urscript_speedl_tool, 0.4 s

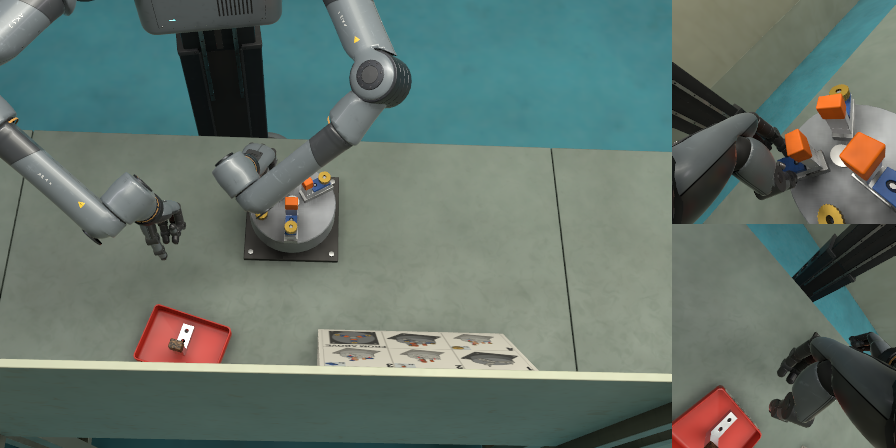R -280 1434 564, 16 85 -50, 14 48 87, 33, tips 16 22 123, 26 72 125, 6 72 124, -13 41 66. L -90 1505 757, 0 100 -3, -28 -3 -96, 10, tips 16 -28 123, 25 -63 125, 6 -45 63, -14 -43 56. Camera 1641, 4 92 40, 100 -5 0

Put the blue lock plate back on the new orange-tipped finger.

speedl(in_tool([0.000, 0.000, 0.000, 0.00, 0.00, 0.00]), a=5) # right
rq_move(167) # right
set_thumb([0.000, 0.000, 0.000]) # right
set_index([0.000, 0.000, 0.000]) # right
set_middle([0.000, 0.000, 0.000]) # right
set_ring([0.000, 0.000, 0.000]) # right
speedl(in_tool([0.000, 0.001, 0.003, 0.00, 0.00, 0.00]), a=5) # left
rq_move(231) # left
set_thumb([-0.008, 0.043, 0.012]) # left
set_index([0.003, -0.040, 0.013]) # left
set_middle([0.000, 0.000, 0.000]) # left
set_ring([0.000, 0.000, 0.000]) # left
